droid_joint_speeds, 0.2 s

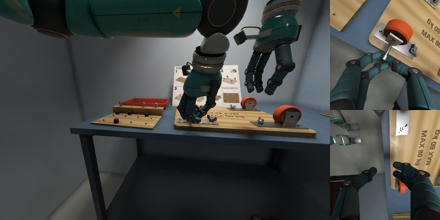R joints 105 68 -61 101 98 -99 60, 510 -200 146, 0 1 -100, 100 -2 0, 36, tips 0 -27 146, 12 26 147, -12 26 147. L joints 112 33 -79 105 -118 90 36, 510 -38 57, 47 3 -88, 42 -89 20, 0, tips 0 11 144, 12 -15 147, -12 4 142. Torso joints 403. Base. Camera 191 12 160, 96 12 -25, 13 -99 0

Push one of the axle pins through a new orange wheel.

[0.00, 0.00, 0.00, 0.00, 0.00, 0.00, 0.00, 0.72, 0.000, 0.000, 0.000, 0.000, 0.000, 0.000, 0.000, 0.000, 0.000, 0.00, 0.00, 0.00, -0.10, 0.00, -0.05, -0.09, 1.00, 0.000, 0.000, 0.000, 0.000, 0.005, -0.005, 0.000, 0.000, 0.000, 0.000, 0.000, 0.000, 0.00]
